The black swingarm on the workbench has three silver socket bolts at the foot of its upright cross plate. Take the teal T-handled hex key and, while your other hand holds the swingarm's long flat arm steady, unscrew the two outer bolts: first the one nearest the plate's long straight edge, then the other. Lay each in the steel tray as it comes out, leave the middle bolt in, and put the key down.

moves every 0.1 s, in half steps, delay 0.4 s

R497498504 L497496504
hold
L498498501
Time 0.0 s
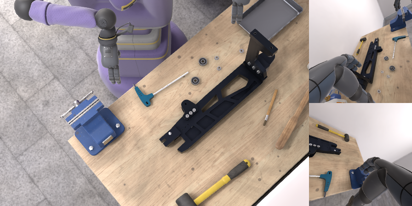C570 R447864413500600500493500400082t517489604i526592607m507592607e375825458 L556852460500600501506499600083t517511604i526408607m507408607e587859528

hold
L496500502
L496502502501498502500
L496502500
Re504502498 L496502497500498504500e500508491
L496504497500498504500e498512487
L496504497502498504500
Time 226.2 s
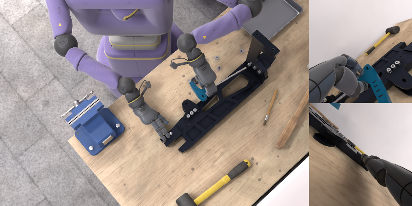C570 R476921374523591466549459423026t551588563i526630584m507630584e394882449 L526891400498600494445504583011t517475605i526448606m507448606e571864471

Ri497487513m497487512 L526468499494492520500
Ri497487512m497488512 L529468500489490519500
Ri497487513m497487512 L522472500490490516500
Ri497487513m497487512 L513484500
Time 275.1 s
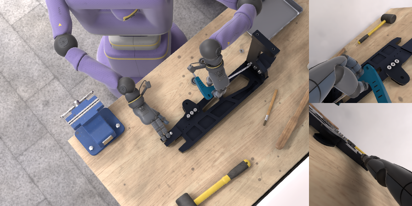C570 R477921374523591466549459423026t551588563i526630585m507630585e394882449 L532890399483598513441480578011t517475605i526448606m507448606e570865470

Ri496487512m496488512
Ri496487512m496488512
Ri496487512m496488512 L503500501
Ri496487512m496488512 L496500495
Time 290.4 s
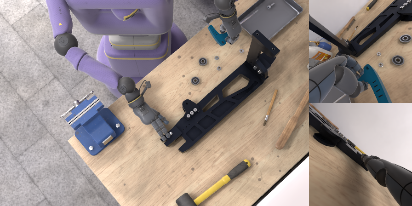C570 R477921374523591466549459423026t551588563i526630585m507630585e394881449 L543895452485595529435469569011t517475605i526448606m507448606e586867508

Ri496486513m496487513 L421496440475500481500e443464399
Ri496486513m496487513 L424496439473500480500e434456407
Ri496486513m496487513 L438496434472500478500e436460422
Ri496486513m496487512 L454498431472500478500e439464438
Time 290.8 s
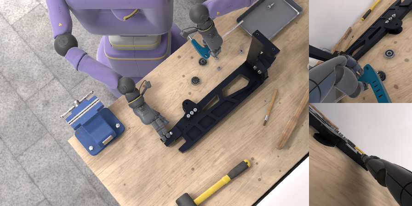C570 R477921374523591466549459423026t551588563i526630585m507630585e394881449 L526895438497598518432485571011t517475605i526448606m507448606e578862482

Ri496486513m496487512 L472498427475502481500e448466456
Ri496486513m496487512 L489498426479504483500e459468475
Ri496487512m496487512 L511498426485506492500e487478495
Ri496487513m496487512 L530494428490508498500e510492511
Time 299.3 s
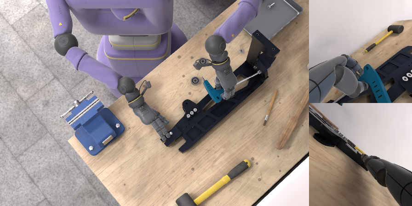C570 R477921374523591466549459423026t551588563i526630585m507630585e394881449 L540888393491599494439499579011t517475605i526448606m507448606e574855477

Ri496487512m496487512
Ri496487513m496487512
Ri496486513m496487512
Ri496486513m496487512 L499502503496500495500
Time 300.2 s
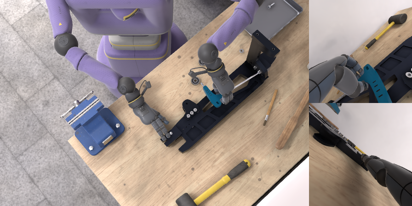C570 R477921374523591466549459423026t551588563i526629585m507629585e394881449 L540894392504600494439507579011t517475605i526448606m507448606e572856474

Ri496487513m496487513 L502490499440486467500
Ri496487513m496487513 L501492497445486469500
Ri496486513m496487513 L499494498454488473500e477514466
Ri496486513m496487513 L498494501466490481500
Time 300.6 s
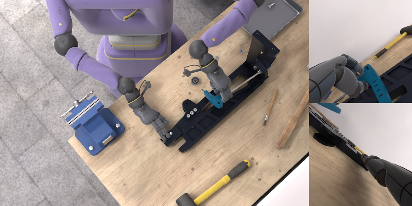C570 R477921374523591466549459423026t551588563i526630585m507630585e394881449 L541892391528584453440554559011t517475605i526448606m507448606e574859475

Ri496486513m496487513 L497496499485494487500
Ri496486513m496487513 L496504497505496496500
Ri496486513m496487513 L494506496511498499500
Ri496486513m496487512 L489504496507500501500
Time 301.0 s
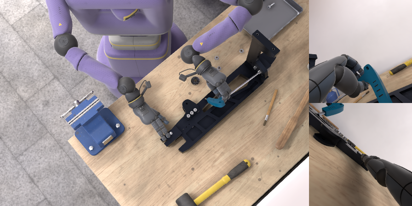C570 R477921374523591466549459423026t551588563i526630585m507630585e394882449 L542891390545562435447577536011t517475605i526448606m507448606e570862470

Ri496486513m496487512 L491500495
Ri496486513m496487512 L493498494
Ri496486513m496487512
Ri496487513m496487512 L496496500
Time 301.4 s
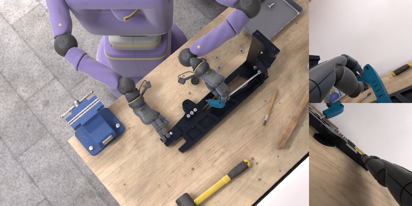C570 R477921374523591466549459423026t551588563i526630585m507630585e394881449 L541892390547563438448576538011t517475605i526448606m507448606e568862468

Ri496487513m496487512
Ri496487513m496487512
Ri496487513m496487512
Ri496487513m496487513 L494498501511504508500
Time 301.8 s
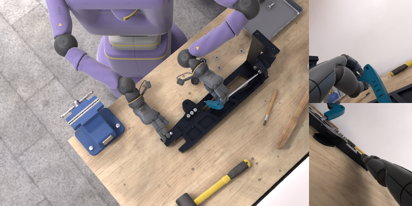C570 R477921374523591466549459423026t551588563i526630585m507630585e394881449 L540892389547563438448576538011t517475605i526448606m507448606e568862467

Ri496487513m496487513 L487498500529510519500
Ri496486513m496487513 L483496501547518529500e516474525
Ri496486513m496487513 L481494507561524540500e519474531
Ri496486513m496487513 L482490509568526545500e515496522
Ri496487513m496487512 L485490510572526548500e508516507
Ri496487513m496487512 L487490510565526544500e497512493
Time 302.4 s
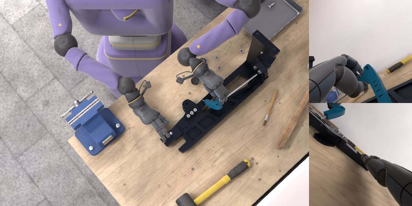C570 R477921374523591466549459423026t551588563i526630584m507630584e394881449 L538893389538575446444565551011t517475605i526448606m507448606e570860470

Ri496487513m496487512 L491490509549520534500
Ri496487513m496487512 L494492507529512519500
Ri496487513m496487512 L498496505513506509500
Ri496487513m496487512
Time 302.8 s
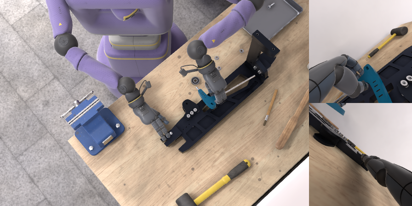C570 R477921374523591466549459423026t551588563i526630585m507630585e394881449 L534892392498600493445505583011t517475605i526448606m507448606e572860473

Ri496487512m496487512
Ri496487512m496487512
Ri496487512m496487512
Ri496487512m496487512
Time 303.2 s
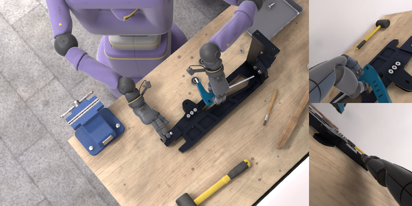C570 R477921374523591466549459423026t551588563i526630585m507630585e394881449 L533891393488599507450488586011t517475605i526448606m507448606e571860472

Ri496487513m496487512 L504492503497498504500
Ri496487513m496487512 L520476504493494512500
Ri496486513m496487513 L533462504489492519500
Ri496487513m496487513 L536460505487490519500
Ri496487513m496487513 L527468505488492517500
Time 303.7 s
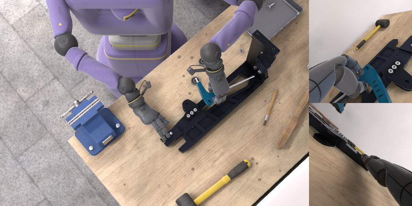C570 R477921374523591466549459423026t551588563i526630585m507630585e394881449 L533890393487599506450488586011t517475605i526448606m507448606e572860472

Ri496487513m496487513 L515480504
Ri496487513m496487512 L504492505499500503500
Ri496486513m496487512 L500496504
Ri496486513m496487513 L500496504
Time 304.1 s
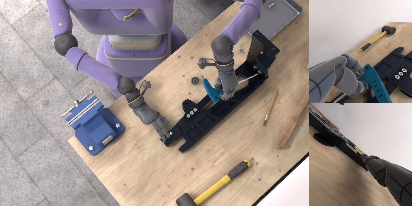C570 R477921374523591466549459423026t551588563i526630585m507630585e394881449 L540883394474596497446488584011t517475605i526448606m507448606e576860479

Ri496487513m496487512 L500492504
Ri496487513m496487512 L501488506
Ri496487513m496487512 L499488507
Ri496487513m496487512
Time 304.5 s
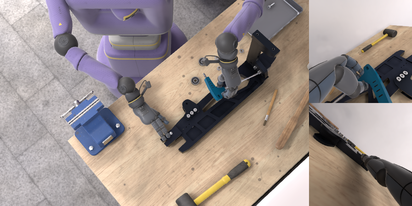C570 R477921374523591466549459423026t551588563i526630585m507630585e394881449 L541882395473596496446488584011t517475605i526448606m507448606e577861480

Ri496487513m496487512 L497498499503498496500
Ri496487513m496487512 L497506493506496493500
Ri496487513m496488512 L497520488510492489500
Ri496487513m496488512 L497530484513490485500
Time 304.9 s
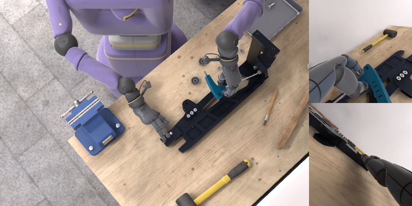C570 R477921374523591466549459423026t551588563i526630585m507630585e394881449 L541881396473596496447488584011t517475605i526448606m507448606e577860481

Ri496487513m496487512 L499532485512492483500
Ri496487513m496487512 L499532489512494483500
Ri496486513m496487512 L496530497510498484500
Ri496487513m496487512 L495524503507502486500
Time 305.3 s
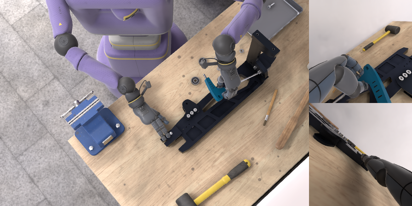C570 R477921374523591466549459423026t551588563i526630584m507630584e394881449 L541886393482598502441487580011t517475605i526448606m507448606e574860476

Ri496487513m496487512 L496512506
Ri496487513m496487512
Ri496487513m496487512 L502498504500500500500
Ri496487513m496487512
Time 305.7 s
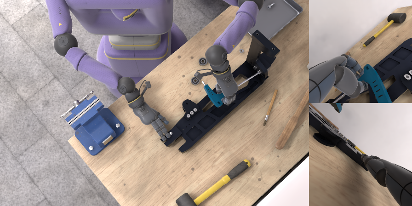C570 R477921374523591466549459423026t551588563i526630585m507630585e394881449 L540892392492599508440489579011t517475605i526448606m507448606e571860471

Ri496487513m496487512 L500500504496500497500
Ri496487513m496487512 L498508505486500489500
Ri496487513m496488512 L496510506472498478500e512502516
Ri496487513m496488512 L498500505452492470500
Ri496487513m496487512 L502490504439488465500
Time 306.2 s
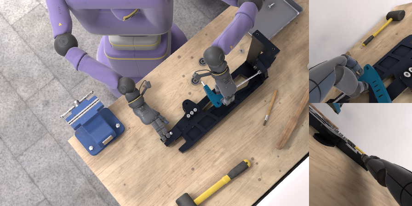C570 R477921374523591466549459423026t551588563i526630585m507630585e394881449 L540892392493600507440490579011t517475605i526448606m507448606e571860471

Ri496486513m496487513 L501490502433486461500
Ri496486513m496487513 L501492502432484459500
Ri496486513m496487512 L500494500435484462500t503463481
Ri496487513m496487512 L500494500445486469500
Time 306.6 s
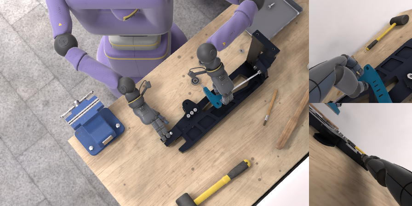C570 R477921374523591466549459423026t551588563i526630584m507630584e394881449 L540893392513596475438528573011t517475605i526448606m507448606e574862475

Ri496487513m496487512 L498496501460490477500
Ri496487513m496487512 L496498502479494483500
Ri496487513m496487512 L496502500498496492500e489498485
Ri496487513m496487512 L494506496511500499500
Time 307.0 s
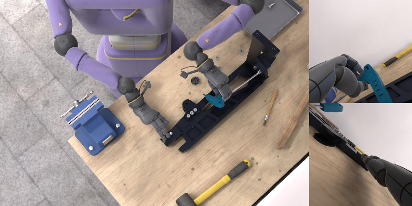C570 R477921374523591466549459423026t551588563i526630585m507630585e394881449 L541891390538572442443568547011t517475605i526448606m507448606e572868472

Ri496487513m496487512 L491502495510500502500
Ri496487513m496487512 L491498495
Ri496487513m496487512 L491492495499502503500
Ri496487513m496487512 L492492497506504508500
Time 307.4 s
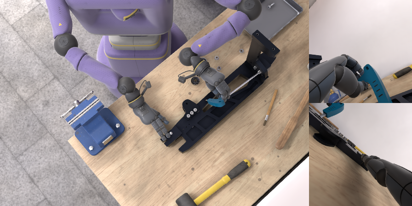C570 R477921374523591466549459423026t551588563i526630585m507630585e394881449 L541892390547562437448577537011t517475605i526448606m507448606e570869470

Ri496487513m496487512 L489494501524510517500
Ri496487513m496487512 L486496502542516527500
Ri496487513m496487512 L484498508557522535500
Ri496487513m496488512 L485496510566524542500e513492518
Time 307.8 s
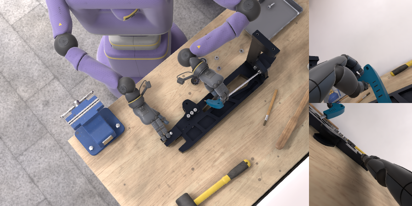C570 R477921374523591466549459423026t551588563i526630585m507630585e394881449 L540891389545564438447575539011t517475605i526448606m507448606e570868469

Ri496487513m496488512 L488492512570526544500e505508506
Ri496487513m496487512 L491492513570528544500e497508495
Ri496486513m496487513 L494490512554522539500e494496492
Ri496486513m496487513 L502484508532514529500
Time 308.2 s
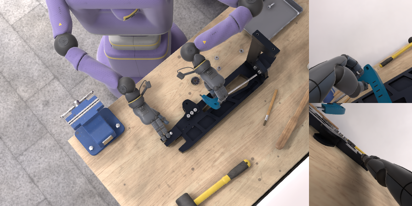C570 R477921374523591466549459423026t551588563i526630585m507630585e394881449 L536892391518592465441538571011t517475605i526448606m507448606e573865473

Ri496486513m496487512 L514474507510502522500
Ri496487513m496487512 L523468502496494520500
Ri496487513m496487512 L527464501489492519500
Ri496487513m496487512 L522470500488492517500
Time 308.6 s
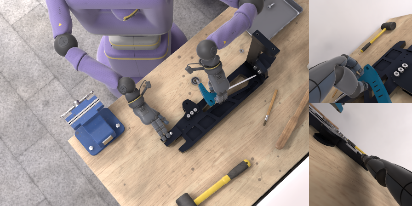C570 R477921374523591466549459423026t551588563i526630585m507630585e394881449 L535890394488599503449491586011t517475605i526448606m507448606e572865472

Ri496487513m496487512 L514480502494494510500
Ri496487513m496487512 L505492502
Ri496487513m496487512 L502496504500500500500
Ri496487513m496487512 L502496504
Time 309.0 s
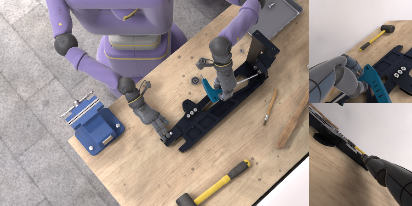C570 R477921374523591466549459423026t551588563i526630585m507630585e394881449 L539884394476597498447488584011t517475605i526448606m507448606e575865477

Ri496487513m496487512 L501492506
Ri496487513m496487512 L499490507
Ri496487513m496487512 L499488507
Ri496487513m496488512 L498490505
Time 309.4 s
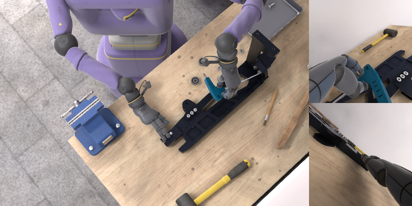C570 R477921374523591466549459423026t551588563i526630585m507630585e394881449 L541882394473596496446488583011t517475605i526448606m507448606e576865478

Ri496487513m496488512 L498496501501498497500
Ri496487513m496487512 L496504495505498496500
Ri496487513m496487512 L495516489508494489500
Ri496487513m496487512 L497526484513492485500
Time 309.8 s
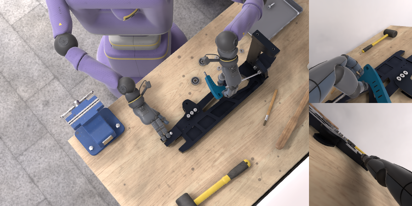C570 R477921374523591466549459423026t551588563i526630585m507630585e394881449 L541881395473596496446488583011t517475605i526448606m507448606e576864479

Ri496487513m496487512 L499532483515492484500e477492466
Ri496487513m496487512 L500534487512492483500
Ri496487513m496487512 L498528496507496483500
Ri496487513m496487512 L495526503507502486500
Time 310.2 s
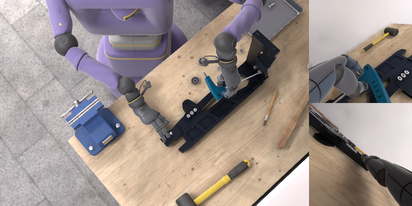C570 R477921374523591466549459423026t551588563i526630585m507630585e394881449 L541883394478598499443488581011t517475605i526448606m507448606e574864474

Ri496487513m496487512 L496516506505504491500
Ri496487513m496487512
Ri496487513m496487512
Ri496487513m496487512
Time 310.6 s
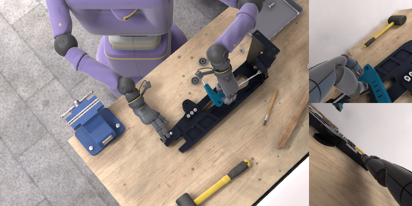C570 R477921374523591466549459423026t551588563i526630585m507630585e394881449 L540890392489599506439489579011t517475605i526448606m507448606e571864470

Ri496487513m496487512 L501500502499500498500
Ri496487513m496487512 L499506503489500490500
Ri496487512m496487512 L496510506475498481500
Ri496487512m496487512 L496502506458494473500
Ri496487512m496487512 L500494504442490468500
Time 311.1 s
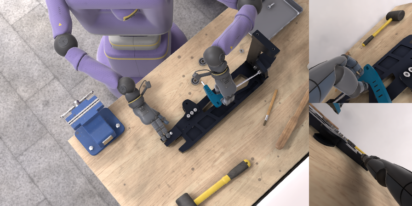C570 R477921374523591466549459423026t551588563i526630585m507630585e394881449 L540892392492599507440490579011t517475605i526448606m507448606e571864470

Ri496487513m496487512 L502490504433486461500
Ri496486513m496487512 L503490501430484460500
Ri496486513m496487513 L502492499435484462500e497522493
Ri496486513m496487513 L500494500443486465500e487520482
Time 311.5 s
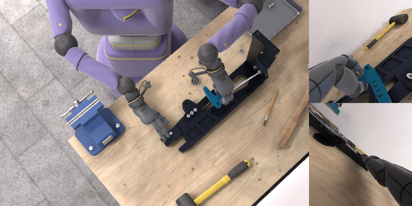C570 R477921374523591466549459423026t551588563i526630585m507630585e394881449 L540893392511597479438523575011t517475605i526448606m507448606e574867474

Ri496486513m496487513 L498494501456490472500
Ri496487513m496487513 L497498504471492481500
Ri496487513m496487513 L496502500493496490500
Ri496487513m496487513 L495506498508498498500
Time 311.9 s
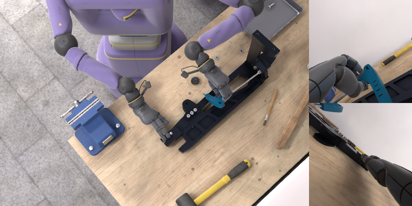C570 R477921374523591466549459423026t551588563i526630585m507630585e394881449 L541891390536575444442565550011t517475605i526448606m507448606e573872473

Ri496487513m496487513 L493502494510500502500
Ri496487513m496487512 L490498494
Ri496487513m496487512 L489494496501502502500
Ri496487512m496488512 L490492498503502505500
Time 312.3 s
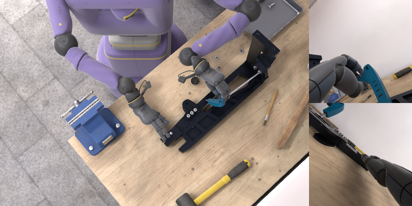C570 R477921374523591466549459423026t551588563i526630585m507630585e394881449 L541891390547561436449578536011t517475605i526448606m507448606e571874470

Ri496487512m496487512 L488494499518508514500
Ri496487512m496487512 L484498499536514525500
Ri496487513m496487512 L482496504554520534500
Ri496487513m496488512 L481496507563524539500
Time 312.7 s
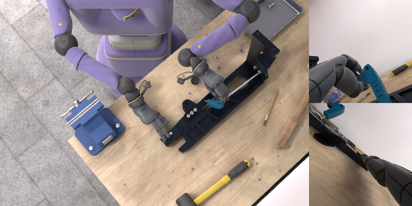C570 R477921374523591466549459423026t551588563i526630585m507630585e394881449 L540891389545564438447576539011t517475605i526448606m507448606e570874469

Ri496487513m496488512 L484494508569526543500
Ri496487513m496487512 L484492508571526546500
Ri496486513m496487512 L486490509559524541500
Ri496486513m496487512 L494492510542518529500
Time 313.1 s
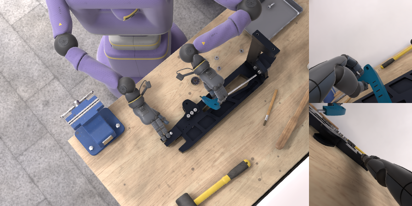C570 R477921374523591466549459423026t551588563i526630584m507630584e394881449 L536892390521590462441543568011t517475605i526448606m507448606e572869472

Ri496487513m496487512 L497496508523510516500
Ri496487513m496487512
Ri496487513m496487512
Ri496487513m496487512 L498498501
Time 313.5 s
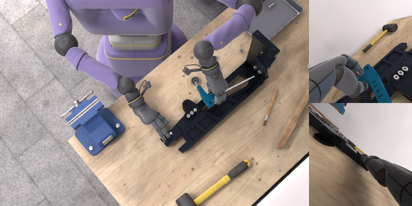C570 R477921374523591466549459423026t551588563i526630585m507630585e394881449 L533891393491600503449493586011t517475605i526448606m507448606e571866470

Ri496487513m496487512
Ri496487513m496487513 L510488502498498505500
Ri496487513m496487513 L524470504492492515500
Ri496487513m496487513 L536462505488490521500
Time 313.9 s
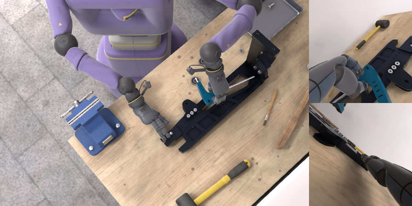C570 R477921374523591466549459423026t551588563i526630584m507630584e394881449 L533891393488599506450489586011t517475605i526448606m507448606e571866470

Ri496486513m496487513 L534462506488490521500
Ri496487513m496487513 L524474504492494515500
Ri496486513m496487513 L512486503
Ri496486513m496487512 L504496503
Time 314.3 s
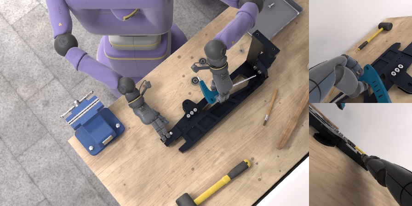C570 R477921374523591466549459423026t551588563i526630585m507630585e394881449 L538885394477597500447488584011t517475605i526448606m507448606e574865474

Ri496486513m496487512 L502496504
Ri496487513m496487512 L501494506
Ri496487513m496487512 L499490507
Ri496487513m496487512 L499488507
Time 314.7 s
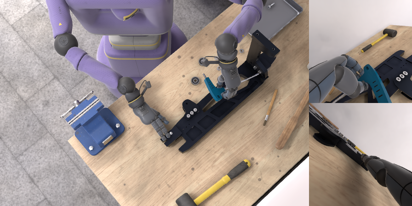C570 R477921374523591466549459423026t551588563i526630585m507630585e394881449 L540883394472596497446488584011t517475605i526448606m507448606e576865478

Ri496487513m496487512 L498488505
Ri496487513m496487512 L499494503501498497500
Ri496487513m496487512 L497500499503496496500
Ri496487513m496487512 L497512493507496492500
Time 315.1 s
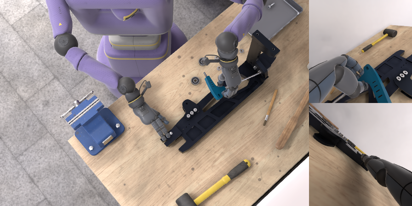C570 R477921374523591466549459423026t551588563i526630585m507630585e394881449 L541881395472596496446488584011t517475605i526448606m507448606e576865478

Ri496487513m496487512 L496522486511494486500
Ri496487513m496487512 L499530483512490483500e477492466
Ri496487513m496487513 L501532484512490483500e479496470
Ri496487513m496487513 L500530491510494484500
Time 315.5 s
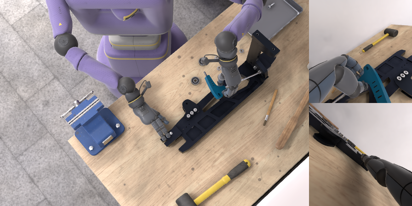C570 R477921374523591466549459423026t551588563i526630585m507630585e394881449 L541883394477597499444487582011t516475605i526448606m507448606e575865477

Ri496487513m496487513 L494532501508502485500
Ri496486513m496487513 L494520505506504488500
Ri496486513m496487513 L498508505
Ri496486513m496487513
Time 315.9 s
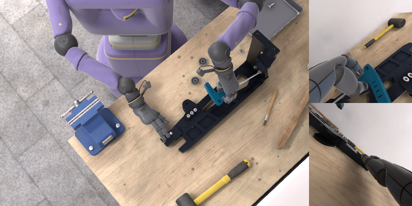C570 R477921374523591466549459423027t551588563i526630584m507630584e394881449 L541889391487599505439488578011t517475605i526448606m507448606e571865471

Ri496486513m496487512
Ri496487513m496487512
Ri496487513m496487512 L500504504493500494500
Ri496487512m496487512 L497510504482500486500
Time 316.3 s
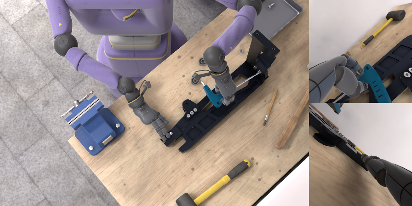C570 R477921374523591466549459423026t551588563i526630585m507630585e394881449 L540892392492599508440489579011t517475605i526448606m507448606e570865470

Ri496487512m496487512 L496506506466496476500
Ri496487512m496487512 L498496505448492469500
Ri496487513m496487512 L502490504435488462500
Ri496487513m496487512 L503490501430484460500
Ri496487513m496487512 L501492502433484461500e495522494
